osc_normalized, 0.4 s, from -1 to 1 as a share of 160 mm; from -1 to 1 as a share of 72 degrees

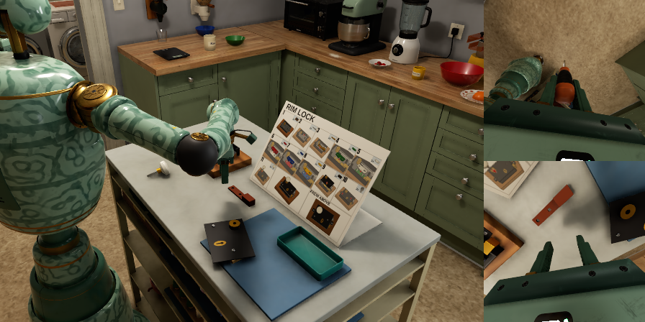R 274 -469 107, 1 1 -100, -84 -54 -1, 46. L 402 515 274, 0 -1 -100, 100 8 0, 28. Base. Camera -669 -955 797, 78 35 -52, 41 -91 0

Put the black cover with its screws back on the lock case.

[-0.492, -0.379, -0.119, -0.002, -0.002, -0.145, 0.16, -0.002, 0.000, 0.001, 0.000, 0.000, 0.000, 1.00, 0.000, 0.000, 0.000]
